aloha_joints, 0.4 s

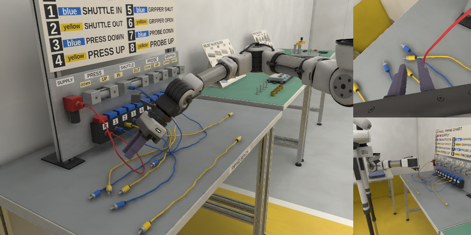R joints 34 95 -98 112 -116 42 40, 770 290 110, 44 55 -71, 78 -62 0, 22. Torso joints 680. Base. Camera 231 880 488, 50 -80 -33, -85 -53 -3
[0.594, 1.651, -1.712, 1.947, -2.026, 0.735, 0.694, 0.20, 0.680, 0.000, 0.000, 0.000]

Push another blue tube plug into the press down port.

[0.472, 1.591, -1.777, 1.891, -1.962, 0.632, 0.486, 0.20, 0.681, 0.000, 0.000, 0.000]
